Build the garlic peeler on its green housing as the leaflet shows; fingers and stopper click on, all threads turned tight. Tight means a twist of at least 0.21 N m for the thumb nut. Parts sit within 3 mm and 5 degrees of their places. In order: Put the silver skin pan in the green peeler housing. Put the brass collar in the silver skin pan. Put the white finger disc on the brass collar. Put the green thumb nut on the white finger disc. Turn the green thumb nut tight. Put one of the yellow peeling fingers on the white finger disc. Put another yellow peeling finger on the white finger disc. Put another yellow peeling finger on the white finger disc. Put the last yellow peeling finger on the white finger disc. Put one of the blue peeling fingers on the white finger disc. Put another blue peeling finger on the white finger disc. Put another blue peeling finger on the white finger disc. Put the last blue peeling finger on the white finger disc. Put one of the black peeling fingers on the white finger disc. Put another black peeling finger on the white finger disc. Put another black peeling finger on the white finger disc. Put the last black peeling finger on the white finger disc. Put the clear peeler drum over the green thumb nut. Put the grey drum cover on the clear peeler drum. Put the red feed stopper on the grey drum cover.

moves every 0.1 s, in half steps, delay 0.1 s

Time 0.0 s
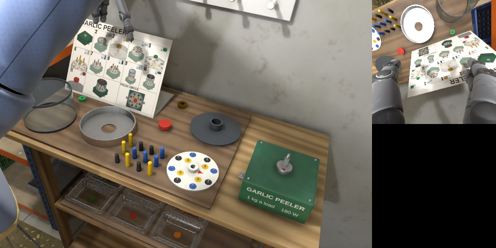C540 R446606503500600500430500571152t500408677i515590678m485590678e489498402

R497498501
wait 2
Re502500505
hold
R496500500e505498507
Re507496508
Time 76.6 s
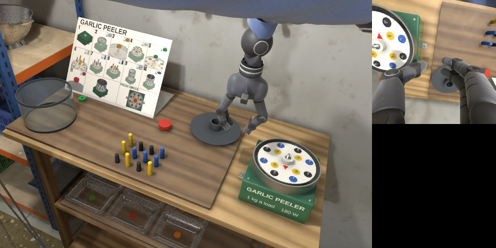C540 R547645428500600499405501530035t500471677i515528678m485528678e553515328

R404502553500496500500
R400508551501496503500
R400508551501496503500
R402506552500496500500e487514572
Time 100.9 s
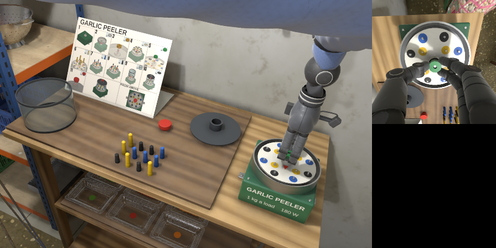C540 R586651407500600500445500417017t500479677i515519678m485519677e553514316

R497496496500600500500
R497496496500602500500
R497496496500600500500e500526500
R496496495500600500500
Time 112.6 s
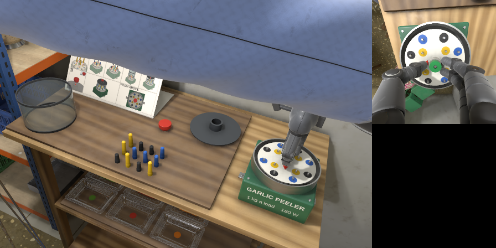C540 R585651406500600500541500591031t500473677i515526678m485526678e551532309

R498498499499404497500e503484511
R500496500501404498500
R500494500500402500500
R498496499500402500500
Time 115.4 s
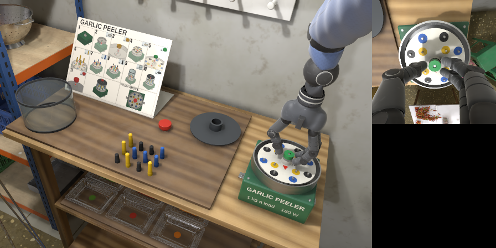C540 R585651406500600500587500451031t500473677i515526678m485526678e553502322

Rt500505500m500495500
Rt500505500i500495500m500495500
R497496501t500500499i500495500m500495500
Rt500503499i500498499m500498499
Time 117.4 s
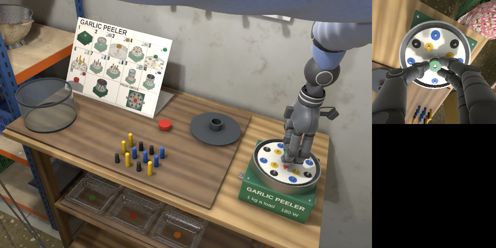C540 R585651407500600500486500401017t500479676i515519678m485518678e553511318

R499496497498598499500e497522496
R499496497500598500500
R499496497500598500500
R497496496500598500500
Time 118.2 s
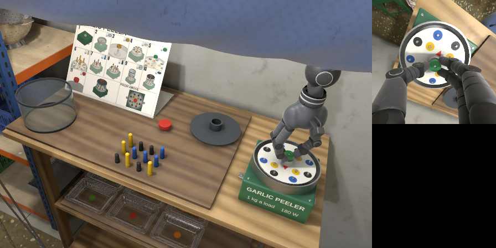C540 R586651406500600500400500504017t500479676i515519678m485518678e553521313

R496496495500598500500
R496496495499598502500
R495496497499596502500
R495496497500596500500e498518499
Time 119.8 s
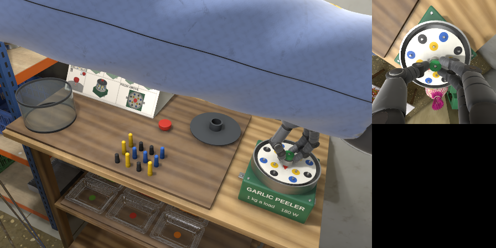C540 R585651406500600500598500518019t500478677i515521678m485520678e550536308

Rt500497500i500504500m500504500
Rt500495500i500505500m500506500
R496496500
Rt500498500i500501500m500503500
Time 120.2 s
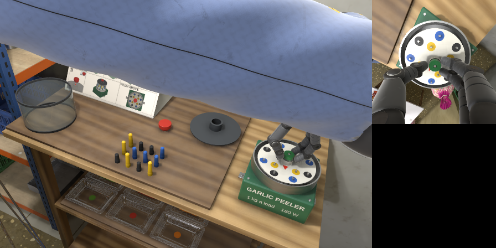C540 R585651406500600500599500511028t500474677i515525678m485524678e550537308

hold
R497494501
R498494499500474500500e503490504
R496496498500436500500
R498496499500412500500
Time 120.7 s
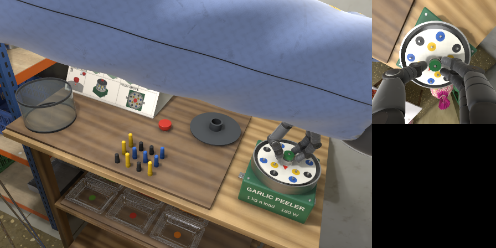C540 R585651406500600500598500518031t500473677i515526678m485526678e550536308

R498496499500404500500
R498494499500402500500e502486508
R496496498501402498500
R498496499501402498500
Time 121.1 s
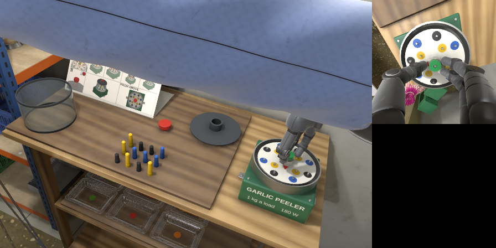C540 R585651406500600500564500577031t500473677i515526678m485526678e551533309

R499498497500404500500e503486511
R500494500500404500500
R499496502500402500500
R499496502501402498500e504486514
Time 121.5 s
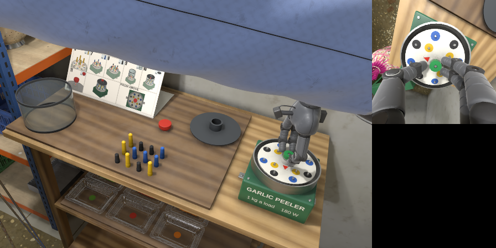C540 R585651406500600500495500600031t500473677i515526678m485526678e551529309

R499494502501402498500
R498496499498404499500
R497496501498404499500e503484515
R499496502500404500500
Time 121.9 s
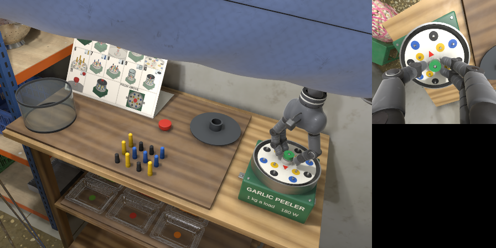C540 R586651406500600500429500571031t500473677i515526678m485526678e552525311

R499496502501402498500
R497496501501402498500e502482510
R497496501500404500500
R496496503500404500500
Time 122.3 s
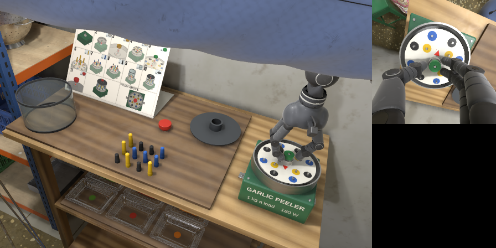C540 R586651406500600500400500505031t500473677i515526678m485526678e552521312

R496498503500402500500
R496496503501402498500e504482518
R495496502501404498500
R495494502501404498500
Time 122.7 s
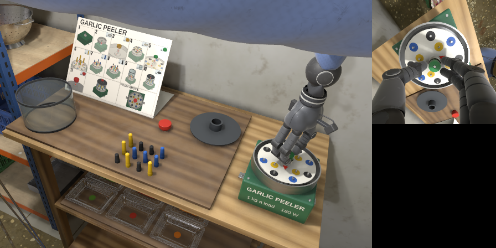C540 R586651407500600500422500437031t500473677i515526678m485526678e553517315

R496496500498402499500e500480521
R496496500498402499500
R495496502500400500500
R493496501500398500500
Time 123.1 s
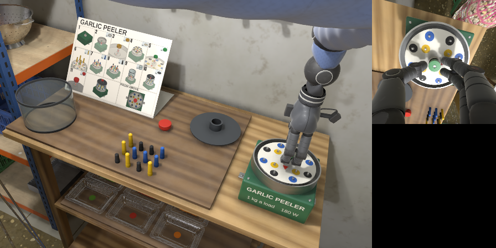C540 R586651407500600500485500401031t500473677i515526678m485526678e553511317

R494496499500400500500e501474519
R496496498501400498500
R496494498501398498500
R495494497500408500500
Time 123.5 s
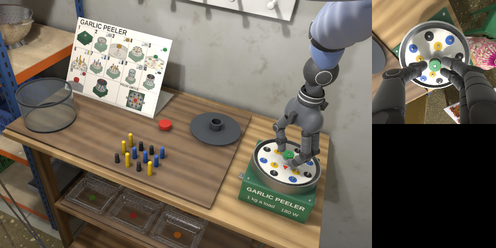C540 R585651407500600500557500418031t500473677i515526678m485526678e553505320

R496496500500444500500
hold
hold
Rt500505500i500495500m500495500
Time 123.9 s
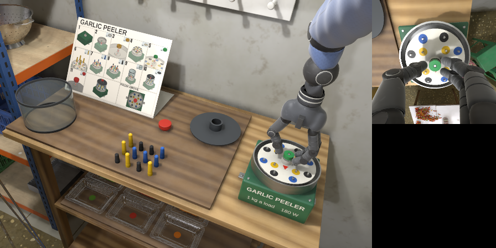C540 R585651407500600500587500451031t500473677i515526678m485526678e553502321

hold
Rt500505500i500495500m500495500
Rt500505500i500495500m500494500
Rt500501500i500499500m500499500
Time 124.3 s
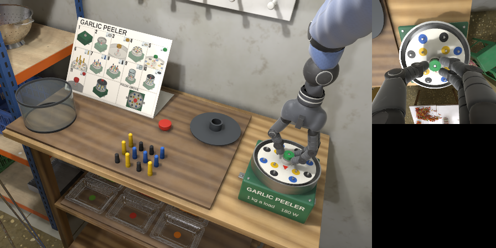C540 R585651407500600500587500450022t500477677i515522678m485522678e553502321

Rt500517493i500488495m500488495
Rt500530485i500478490m500478490
Rt500534481i500474488m500475488
Rt500535480i500472487m500474488
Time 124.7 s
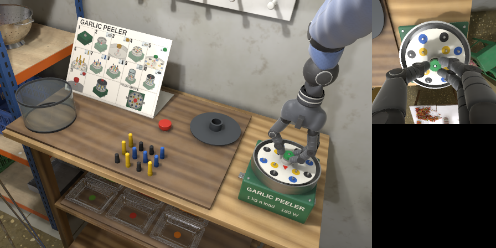C540 R585651407500600500587500450016t500480676i515519677m485518677e553502321

Rt500539476i500469485m500471486
hold
hold
R500494500500542500500i500469485
R500494500500584500500e501526494
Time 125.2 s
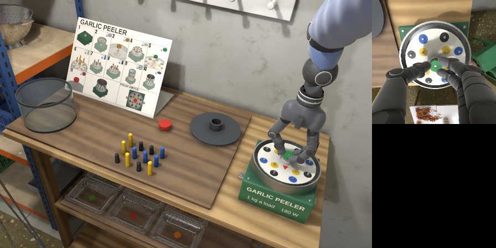C540 R585651407500600500585500447014t500481675i515519677m485518677e553503321

R500494500500600500500
R501494498500602500500
R501494498500604500500e501528494
R501494498500604500500
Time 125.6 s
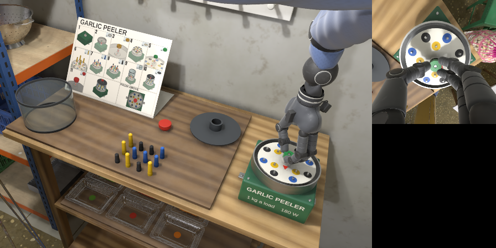C540 R585651407500600500527500404014t500481675i515519677m485517677e553508319

R499494497500602500500
R500494496502602501500
R500494496502602501500
R498494495500602500500e498524492
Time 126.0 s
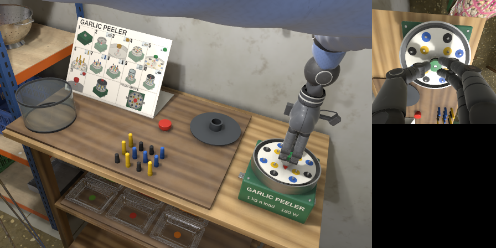C540 R586651407500600500453500412014t500481675i515518677m485518677e553514316

R498494495500602500500
R497494496500600500500
R496494495500598500500
R496494495500598500500e498522495
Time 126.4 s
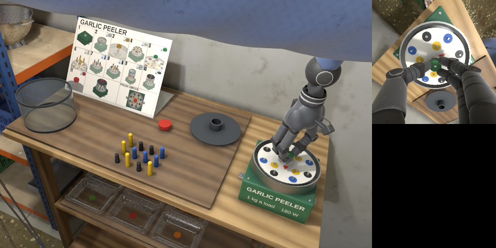C540 R586651407500600500405500468014t500481675i515518677m485517677e553519314

R496494495500598500500
R494492494500598500500
R494494494500598500500e497522496
R493494496500598500500e499520502
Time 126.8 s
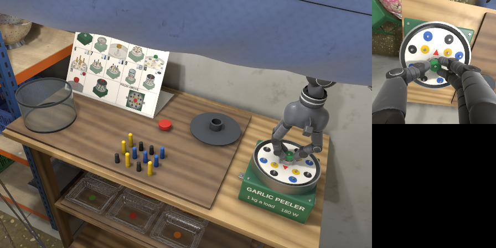C540 R586651406500600500408500539014t500481675i515518677m485518677e552523311

R493494496500598500500e498520499
R492492498500598500500e498522499
R492494498500598500500e497524501
R494494499500598500500e497522501
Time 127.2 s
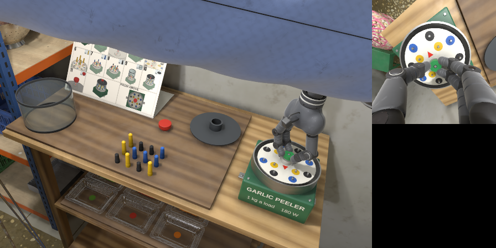C540 R586651406500600500457500590014t500481675i515518677m485518677e552526310

R494494499500598500500m500469485
R496494503500600500500i500472486m500466484
R504494502500600500500t500536478i500478489m500462482
R505498503500590500500i500494498m500457479e499514506
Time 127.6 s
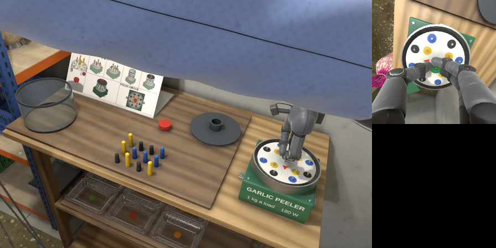C540 R584650405500600500528500596005t500485673i515499669m485525679e551531308

R505500503500556500500t500530483i500501501m500456477
Rt500526485i500492496m500466484
R500506500t500525487i500493497m500472488
Rt500523488i500495498m500474489
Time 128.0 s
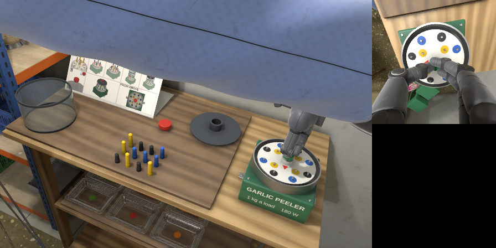C540 R585649406500600500558500582000t500490671i515499669m485518676e551532309

Rt500521489i500497499m500475490
Rt500518491i500499500m500478492
Rt500515493i500501501m500480493
Rt500513494i500503501m500483494
R498508499500506500500t500509496i500505502m500485495
R498508499500528500500t500508497i500506503m500487496
R497508501501550498500t500507497i500506503m500488496
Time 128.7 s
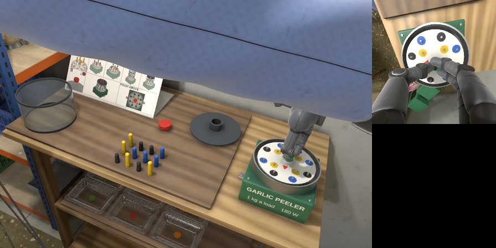C540 R585649406500600500559500581000t500490672i515501671m485518677e551532309

R496510500501558498500t500507498i500506503m500489497e501496503
R494510503500554500500t500506498i500506503m500492498e502494510
R494508506500532500500t500503500i500508504m500495499e500504509
Rt500500501i500509505m500498500e499508502
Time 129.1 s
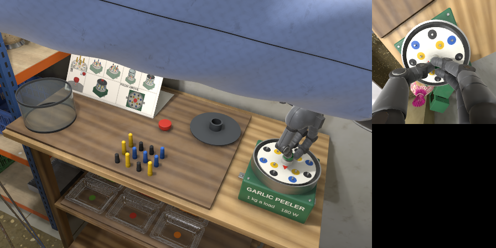C540 R585649405500600499585500552000t500490672i515502671m485513676e551531309

R494510506503502499500t500497501i500511505m500501500
R494510506t500495502i500512505
Rt500494503i500513506m500503501
Rt500494503
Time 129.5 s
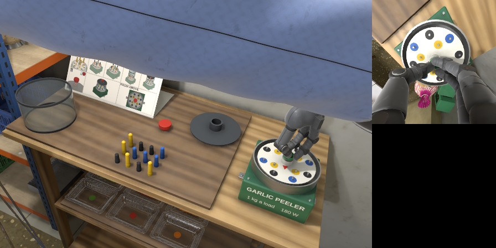C540 R585649405500600500588500548000t500490672i515504671m485513676e551531309

Rt500497502i500510505m500500501
Rt500502501i500506504m500496499
R494508503t500501501i500506504m500496499
R495500504t500496502i500510505m500501500
R495492504t500488503i500516505m500507501
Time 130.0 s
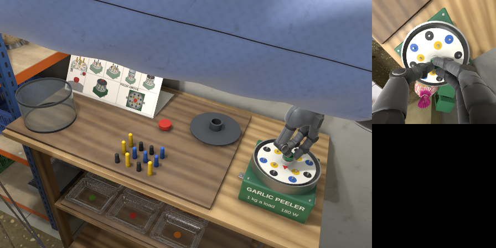C540 R585649405500600500588500548000t500490673i515506673m485514677e551531309

Rt500484503i500520505m500511501
Rt500486502i500518504m500511501
Ri500516503
R496500498i500507501m500503500
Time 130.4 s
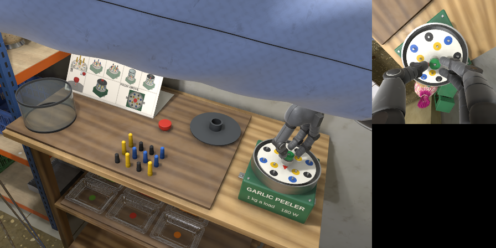C540 R585648406500600500588500548028t500474676i515524678m485524678e551531308

R496508498i500501500
R496516500500492500500i500498500
R497510501500456500500
R500500500498422499500e502486513
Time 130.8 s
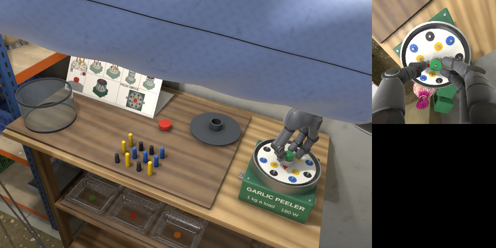C540 R585651406500600500584500554032t500472676i515527678m485526678e551532308

R498496499499408497500
R498496499500404500500
R499496497500404500500
R498496499500404500500e503484511
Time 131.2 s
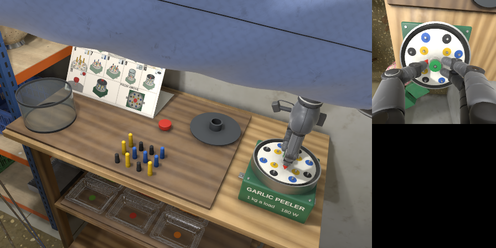C540 R585651406500600500530500595032t500472676i515526678m485526678e552528310

R498498499500406500500
R499496502500406500500
R500496500501404498500e502482510
R499496502501404498500
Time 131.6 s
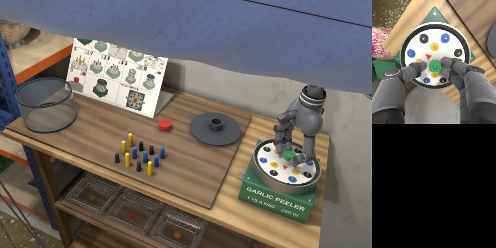C540 R586651406500600500460500592032t500472676i515526678m485526678e552525311

R499496502500404500500
R497498501498414499500
R499496502501450498500
R496496500500484500500
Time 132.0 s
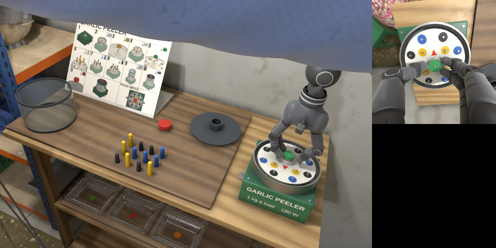C540 R586651406500600500413500548032t500472676i515526678m485526678e552521313

R496496498500498500500
Rt500504500i500495500m500496500
Rt500509500
Rt500504500i500495500m500496500
